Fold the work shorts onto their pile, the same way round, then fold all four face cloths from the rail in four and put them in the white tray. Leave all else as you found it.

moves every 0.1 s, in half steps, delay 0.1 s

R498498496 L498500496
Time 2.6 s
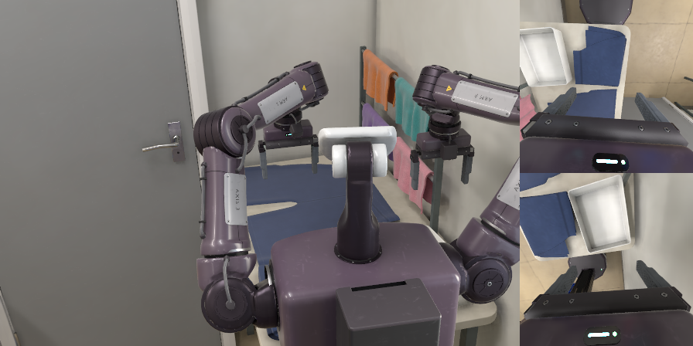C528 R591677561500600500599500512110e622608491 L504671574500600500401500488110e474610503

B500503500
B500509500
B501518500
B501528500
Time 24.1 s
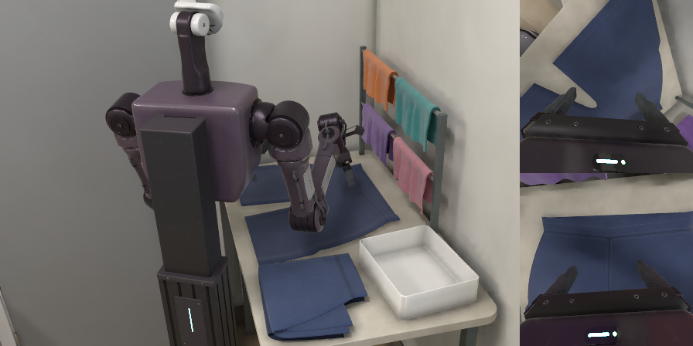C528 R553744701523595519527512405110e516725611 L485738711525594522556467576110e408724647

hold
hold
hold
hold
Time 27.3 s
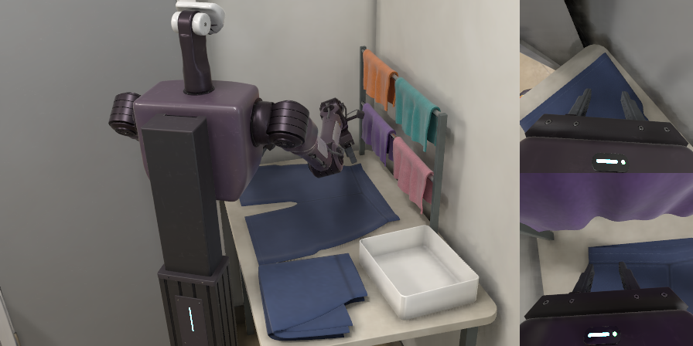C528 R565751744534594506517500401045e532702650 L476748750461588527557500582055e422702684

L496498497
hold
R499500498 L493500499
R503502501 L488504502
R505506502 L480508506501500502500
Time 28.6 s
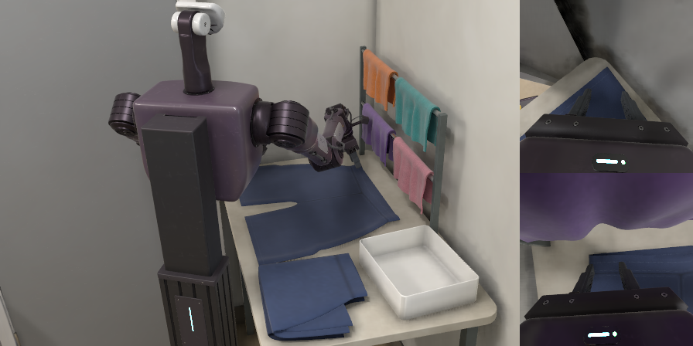C528 R570758746534594506517500401045e532698654 L464757756457585530557500582055e415704685

R502514499 L480520508
R503514496 L483518507
R501510497 L487516505
R498506496 L492512502
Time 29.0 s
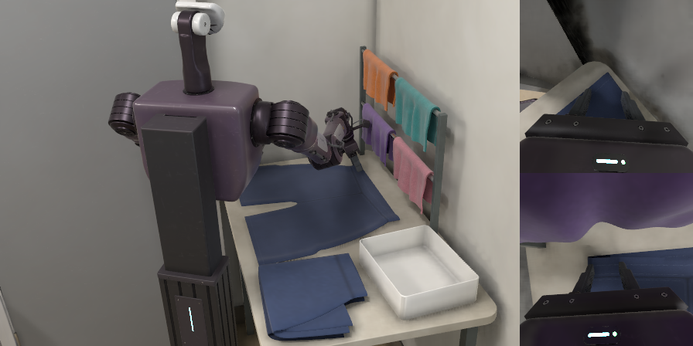C528 R570762746534594506517500401045e532698655 L461761758457585530557500582055e413705685

L496504500
hold
hold
hold
hold
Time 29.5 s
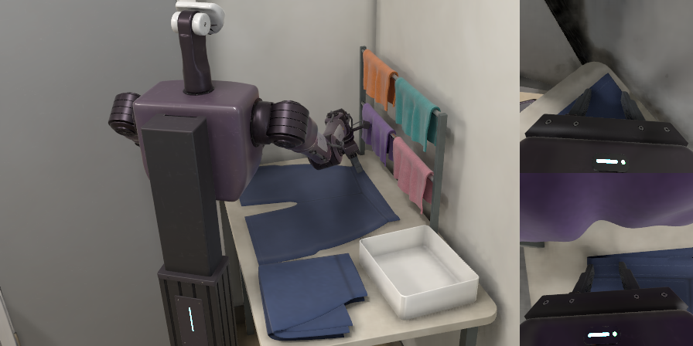C528 R570762746534594506517500402045e532698655 L461762758457585530557500582055e413705685

hold
R497496495
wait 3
R498500496 L498500496
L498502496
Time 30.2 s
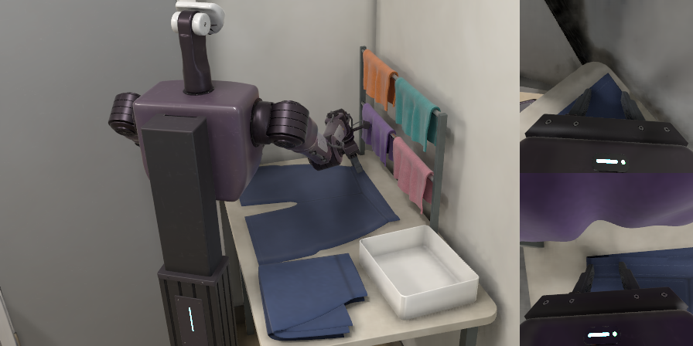C528 R570762746534594506517500402045e532698654 L461762758457585530557500582055e413705685

R498500496
hold
hold
hold
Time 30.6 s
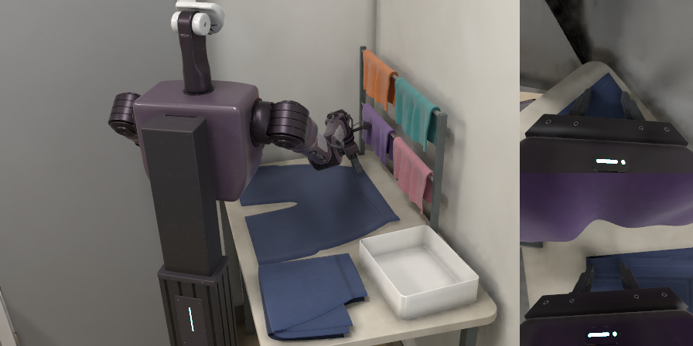C528 R570763746534594506517500402045e532698654 L461763758457585530557500582055e413705685

R496500497 L497500499
L497504499
R498500496
hold
hold
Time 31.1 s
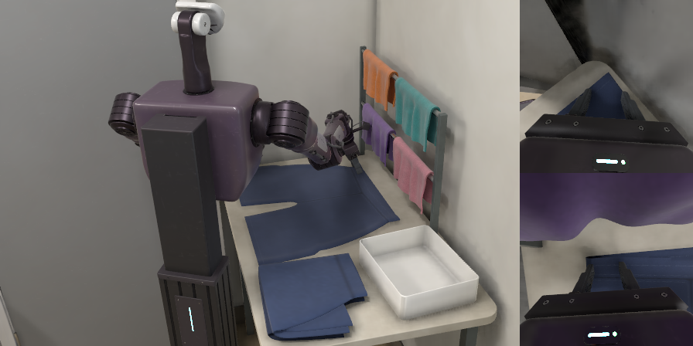C528 R570763746534594506517500402045e532698654 L461763758457585530557500582055e413705685

hold
R498500496 L499500498
R498502496 L499502498
R496500497
L496500497
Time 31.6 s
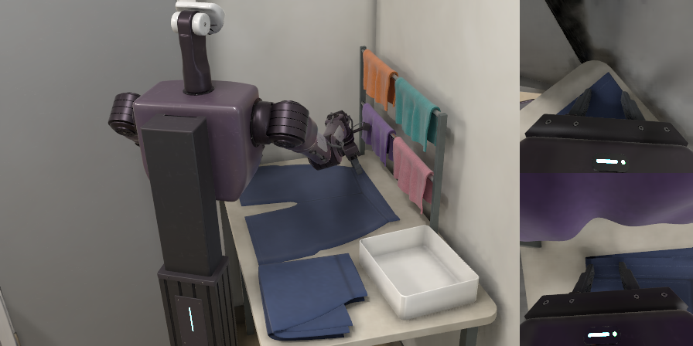C528 R570764746534594506517500402045e532698655 L461764758457585530557500582055e414705685

hold
hold
R498500496
R498502496
hold
R498502496
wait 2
R498502492500500500497 L503500496500500500497
R499502489500500500496 L505500493
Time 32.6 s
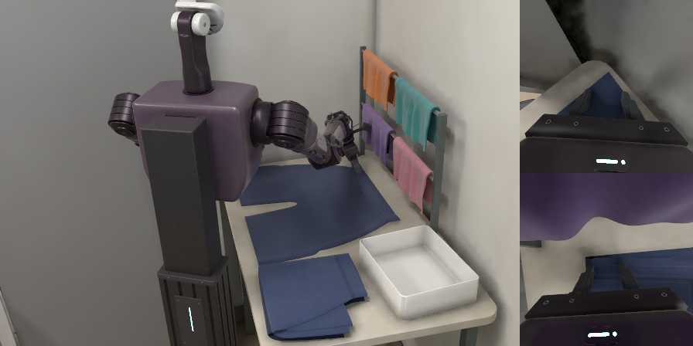C528 R570764746534594506517500402045e532698654 L461764758457585530557500582055e414705685

R500502487500500500508 L509500491
R501502484 L509500491500500500508
R501502486 L509500491
R501502486498500501497 L507500492500500500497
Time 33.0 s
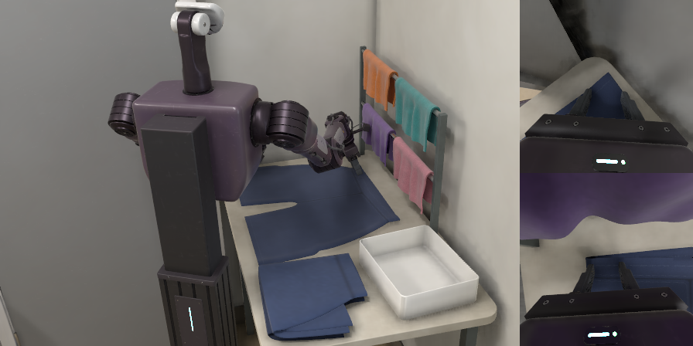C528 R570764744534594506517501402042e532700652 L463764757457585530557500582052e415705685

R501500486 L507500492
R500500487 L509502491
R500500487 L509502491500500500508
R501500488500500500497 L506502490500500500497
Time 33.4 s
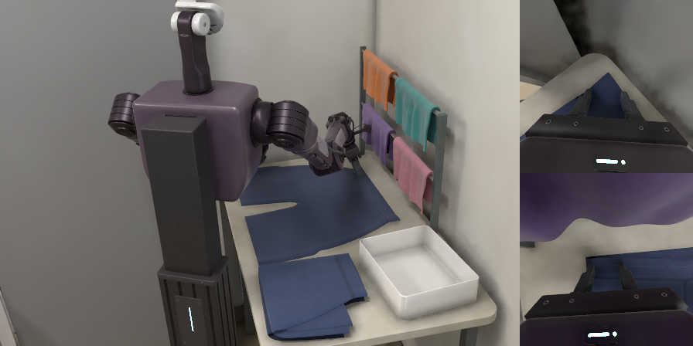C528 R571764742533594506517500402039e533702650 L465764755456585530557500582049e417704685

R500500491 L503502494
R499500494500500500497 L500502496
L498502496499500498508
R499500498499500498497 L496502497500500500497
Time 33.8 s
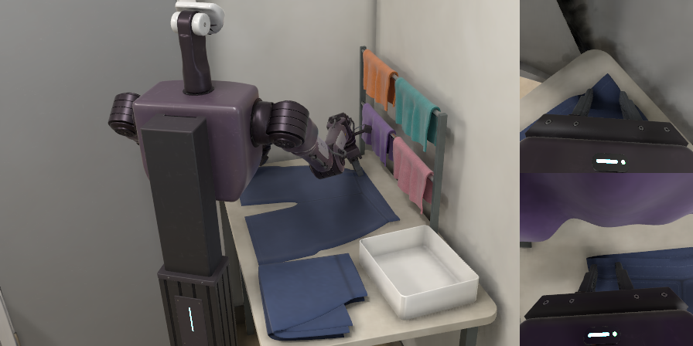C528 R571764741533594506517500402033e533703649 L466764754456585531557500582046e417704684

L496502497500500500500
R498500496500500500497
L496502497500500500508
R501500497500500500497
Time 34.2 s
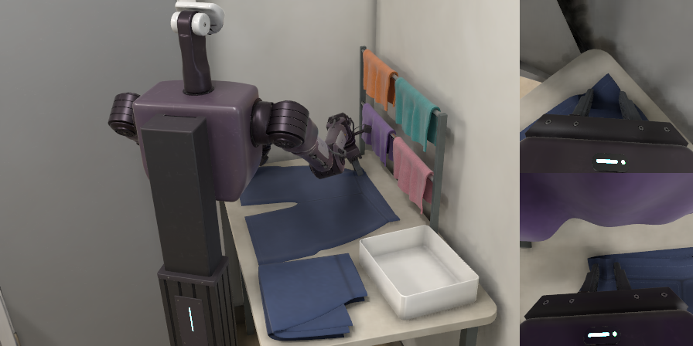C528 R571764741534594506517500402027e533703649 L466764754457585531558500582047e417704684

hold
R498500496500500500497 L497502499499500498497
hold
R499500498500500500497
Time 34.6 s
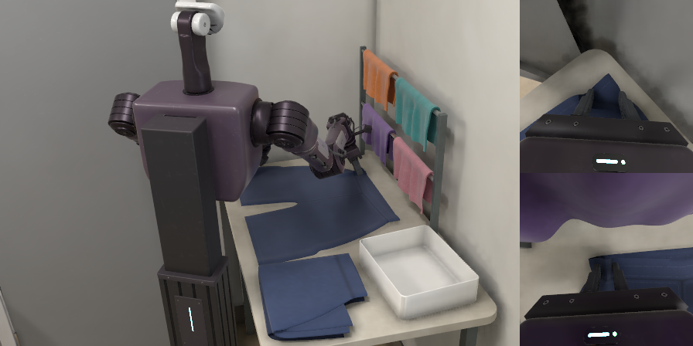C528 R571764741534594506517500402021e533703649 L466764754457585531558500582045e417704684

hold
R499500498500500500497 L496502497500500500508
L496502497500500500497
R498500496500500500497
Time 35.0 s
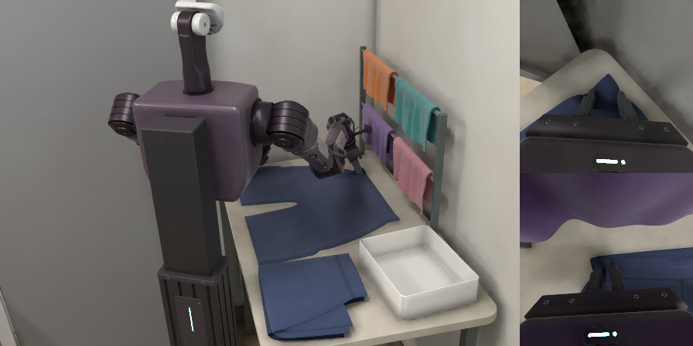C528 R571764741534594506517500402016e533702649 L466764754457585531558500582041e417704684

R498500496500500500494 L495502498500500500494
R498500496500500500496 L495502498500500500494
R499500498500500500497 L497502499500498500494
hold
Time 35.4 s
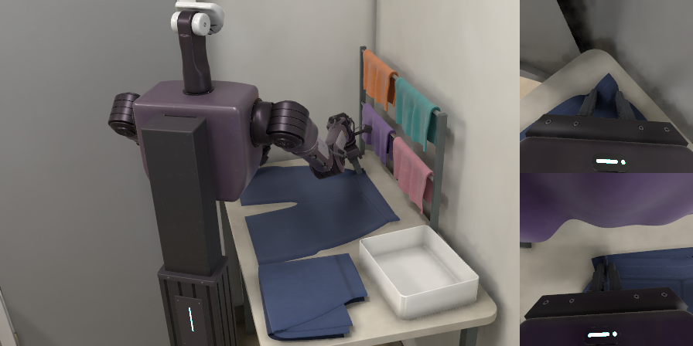C528 R571764741533594506517500402005e533703649 L466764754457585531558500582035e417704684

R499500498500500500497 L495502498500500500494
hold
hold
R499500498499500498504 L497502499500500500494
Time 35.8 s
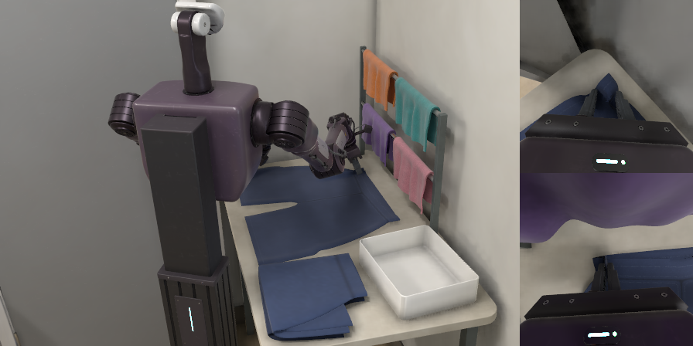C528 R571764741533594506517500402004e533702649 L466764754457585531558500582029e417704684

hold
L496502497500500500494
hold
L495502498500500500494
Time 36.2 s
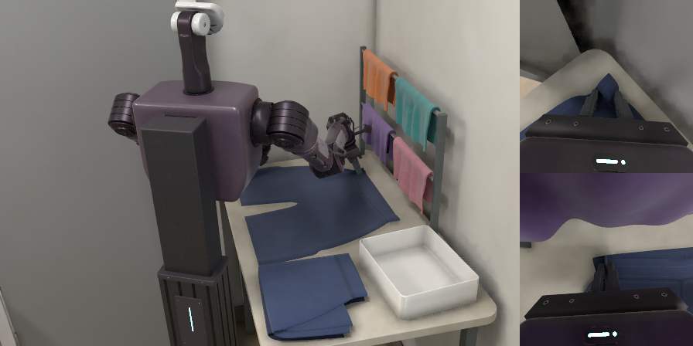C528 R571764741534594505517500402005e533702649 L466764754457585531558500582023e417704684

hold
hold
hold
L497502499499500498494
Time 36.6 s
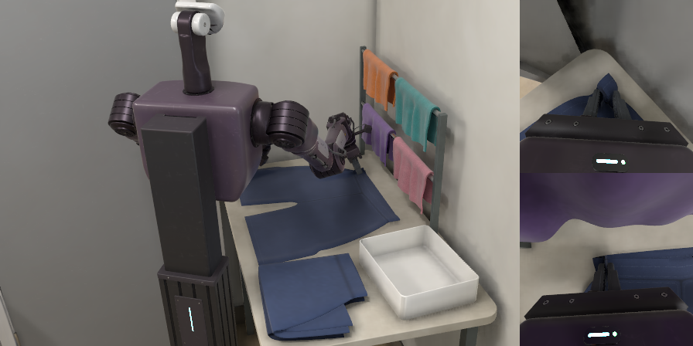C528 R571764741534594506517500402005e533702649 L466764754457585531558500582019e417704684

hold
L496502497500498500496
hold
L495502498500500500497
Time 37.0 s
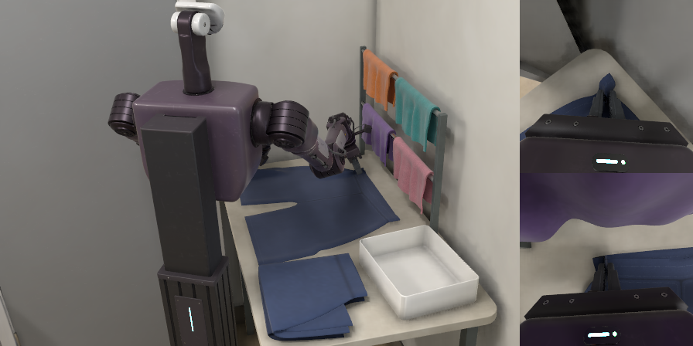C528 R571764741534594506517500402005e533702649 L466764754457585531557499582011e417704684

hold
L496502500500500500497
hold
L496502497498500501497
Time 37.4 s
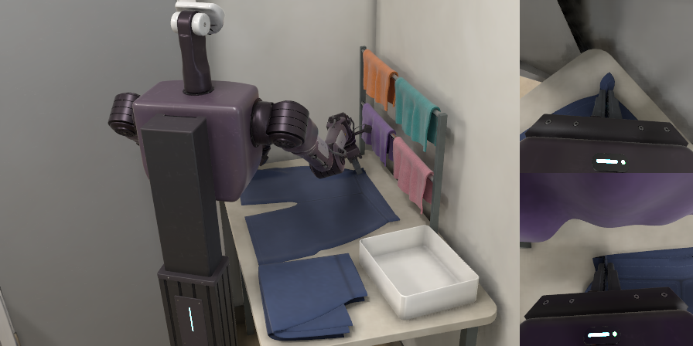C528 R571764741534594506517500402005e533702649 L466764754457585531558499582004e417704684

hold
L495502498500500500500
R498500496 L496498497500500500504
R499492494503500501500 L497486490499500498500
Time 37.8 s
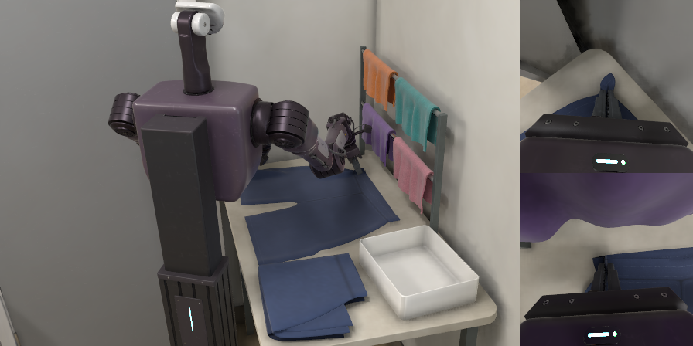C528 R571764741534594505517500402005e533702649 L466764754457585531558500582003e417705684

R501484488 L498470483500500496500
R500476487503500501500 L499460480502500495500
R500472487504500500500 L501456477502500495500
R501472484504500498500 L500454475500500496500
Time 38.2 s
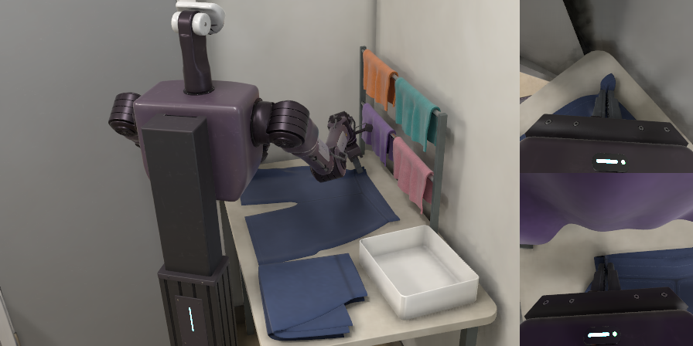C528 R571761739533594508517502402005e534705645 L466757751460586531558498581003e412707683

R501472484504500498500 L501454472499502494500
R502474483504500500500 L502456470501502493500
R501476481 L502456470501500493500
R500476482504498500500 L503456467499500489500
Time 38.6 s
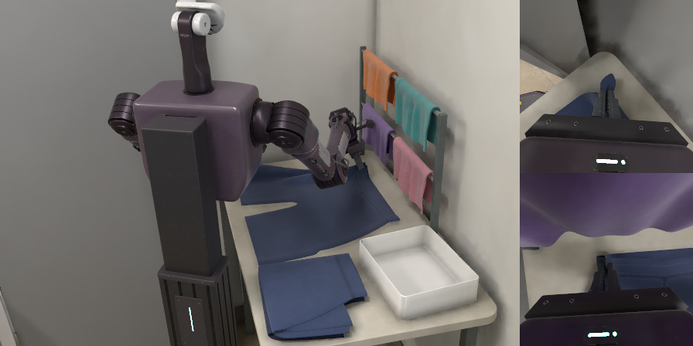C528 R572755736533594510518505402005e534709640 L467747745465588532559494581003e409710680

R500478482504498500500 L503460467500502487500
R501478481504500500500 L502464465501502486500e485510490
R501478481504500500500 L504464464501502486500
R501480481504498500500 L504464464500502487500
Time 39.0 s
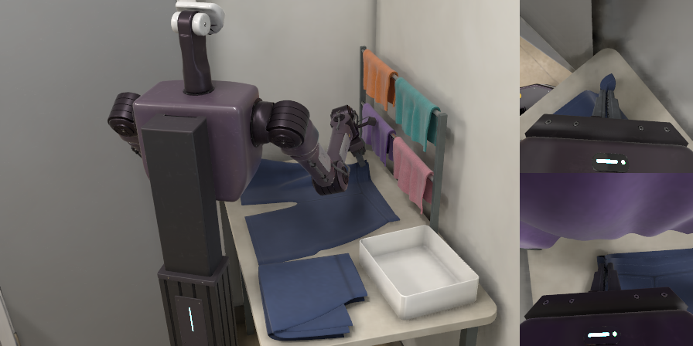C528 R573750732533593514518508402005e534711636 L469739738475591533559488580003e405713677

R502480478504498500500 L505464463501502484500
R502480478504500500500 L505464461501504484500
R500480479504500500500 L503464462501504484500
R501482481504500500500 L504466464501502481500
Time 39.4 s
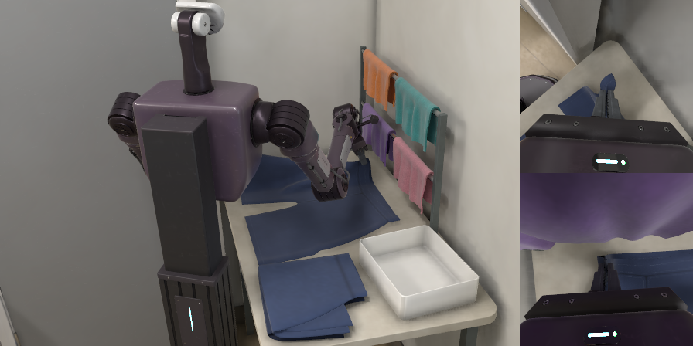C528 R573746727533593517519511403005e533714631 L470731730487593534559480578003e403716672

R501482481504500500500 L504468464501502481500
R501482481504500500500 L504468464501504484500
R500482482504498500500 L505470466501504484500
R501484481504498500500 L504470469501502484500
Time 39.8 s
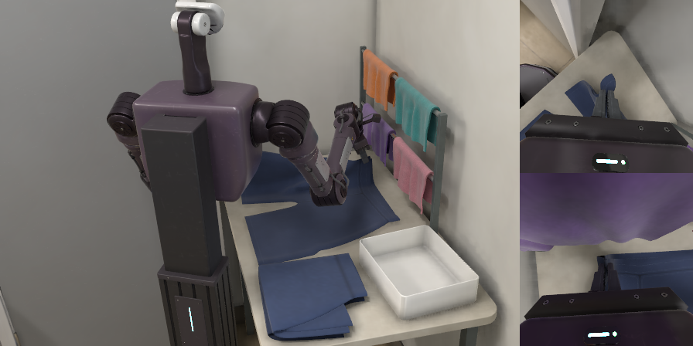C528 R574743724532592521520515403005e531716628 L471724722500594534558472577003e402719667

R502484483504500500500 L504472469500502487500
R501486484504500500500 L502474470501502488500
R501486486 L501478472501502488500
R500488487502500499500 L500480475501502488500
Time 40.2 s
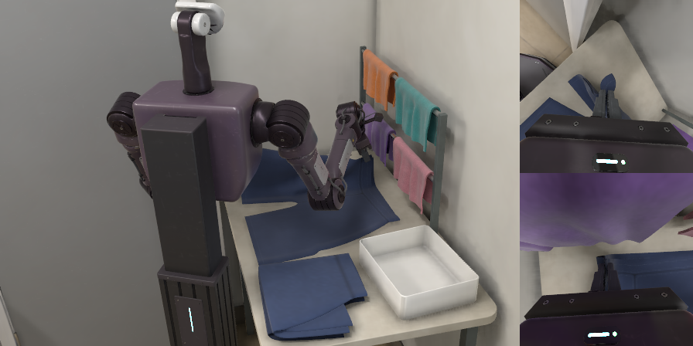C528 R575740720532592524520518404005e530718625 L473718715510593535556466576003e402721663

R498488488504500500500 L501482477501502488500
R501490488 L500482479502502490500
R500490491502500499500 L501486484501502493500
L500492491500500496500
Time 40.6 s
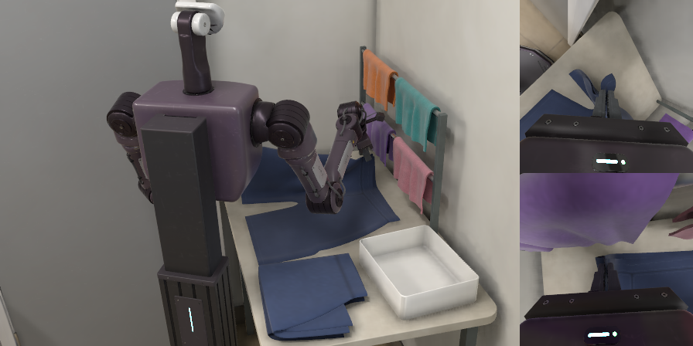C528 R575738718532591526520520404005e528719624 L473714711518592535554461575003e401722660

hold
R499498498
hold
hold
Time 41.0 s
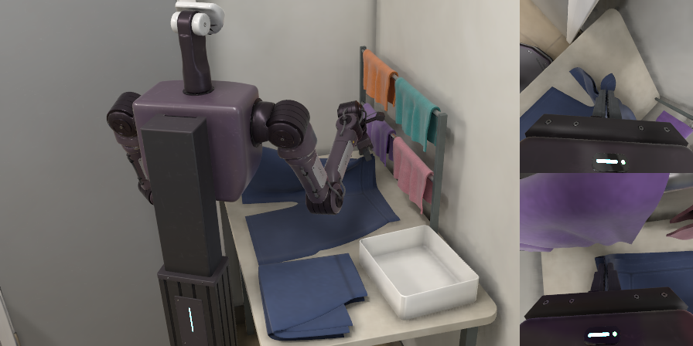C528 R575738717532591525520520404005e528719624 L473714710519592535553461575003e402722659

hold
hold
R497498499
R498498501 L500498500
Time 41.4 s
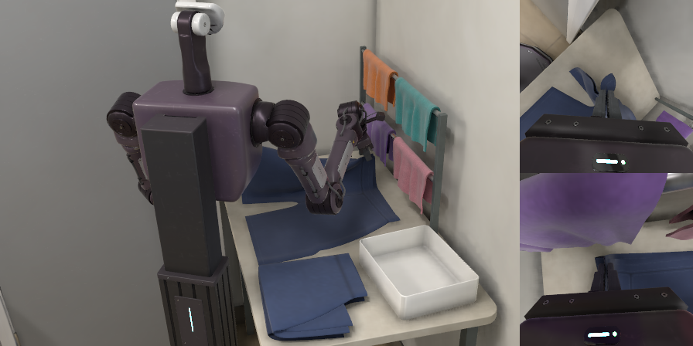C528 R575738717532591526520520404005e528719624 L473714710519592535553460575003e402722659

R500498504 L499498503 B498501499
R500498509 L500498504 B496501499
R500496509502498499500 L501498506 B494502498
R502494512 L503498510 B493502498
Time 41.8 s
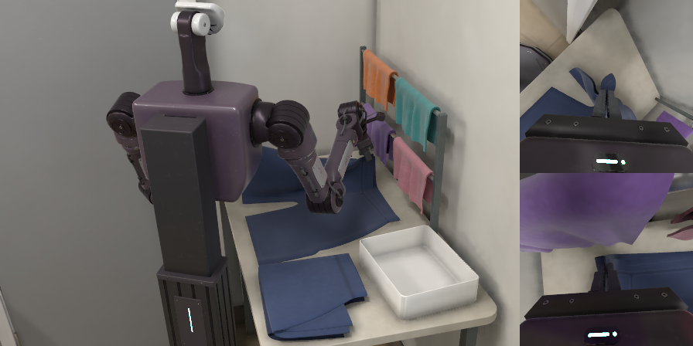C528 R575738718532591525520520404005e528718623 L474714710519592535554461575003e402722659

R502496517 L502498512 B492503497
R504498520 L504500516500498500500 B491503497
R505498522500498500500 L505500518 B490503497
R507496526 L504498520502498499500 B489504497
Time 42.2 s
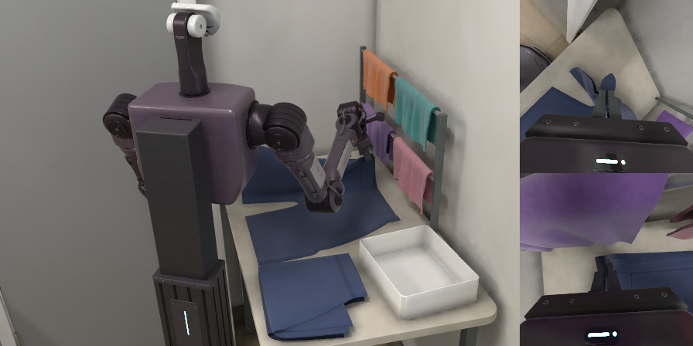C528 R575738718532591526520520404005e527716623 L474714710519592535554461575003e402721657

R505498527 L506496520 B488504496
R506496529502498499500 L505498522500498500500 B487504496
R507496530 L508498523 B487505496
R508498532500498500500 L509498525501498497500 B486505495
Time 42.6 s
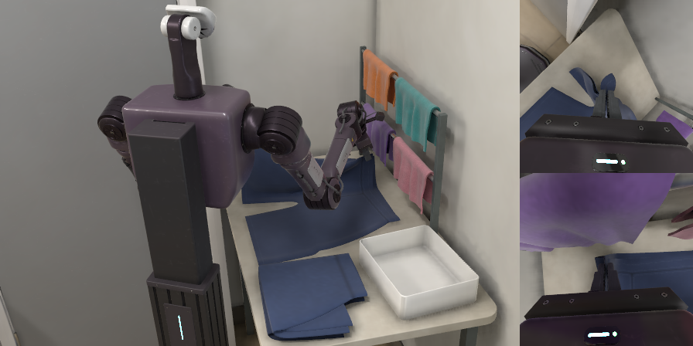C528 R575738718532591526521520404005e526713623 L473714711519592535554461575003e402720655

R507496535500498500500 L507498526501498497500 B485505495
R509496534502498499500 L507498526500498500500 B485505495
R508496532502498499500 L508498528500498500500 B485505495
R509496534e517470532 L508498528502498499500 B484505495
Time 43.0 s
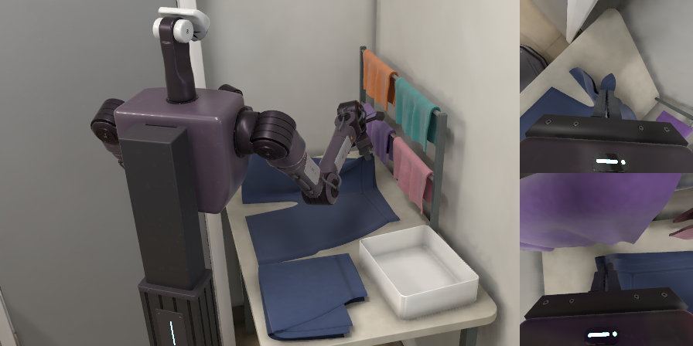C528 R575738718532591526520520404005e525708622 L473714711519592535554461575003e402718652

R507496535500498500500e518466534 L509498527502498499500 B484505495
R506496533502496499500 L507498526500496500500 B485505495
R506496533 L507498526 B485505495
R506498533500498500500 L508498528 B486505495
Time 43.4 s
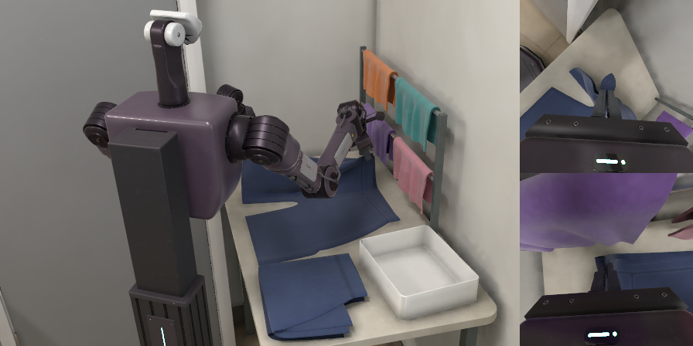C528 R575738718532591526521520404005e524702621 L473714711519592535553461575003e402716650

R506496533500498500500 L506498524502498499500 B486505495
R507496530502498499500 L506498524 B487504496
R507496526502498499500 L507498521 B488504496
R506496524 L508496519500498500500 B488504496
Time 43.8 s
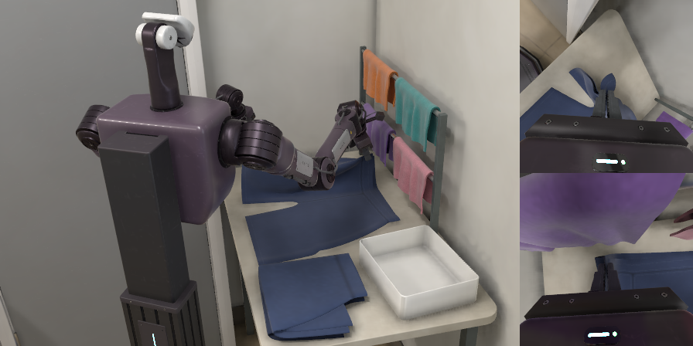C528 R575738719532591526521520404005e522695621 L473714711519592535553460575003e402714648

R505496522 L505498518 B489504497
R501494520502498499500 L501498515 B491503497
R500496518 L502498512 B492503497
R503498514 L504498512 B493502498
